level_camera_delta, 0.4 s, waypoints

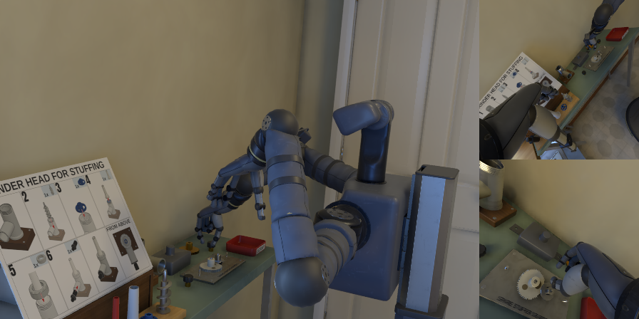R -54 587 1738, 0 100 0, -91 -1 42, 9, tips 16 30 124, 16 66 125, 6 44 73, -10 40 66, -21 39 59. L 28 352 1277, 0 100 0, 71 0 -70, 96, tips 15 12 123, 21 -106 124, 4 -106 125, -13 -107 122, -28 -104 102. Base. Camera 669, 1 19 98, 100 -7 0

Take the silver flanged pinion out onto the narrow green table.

R531508506499499500505t499495501i499502501m500500502r500500501l500500501 L500500500500500500500 B500500501
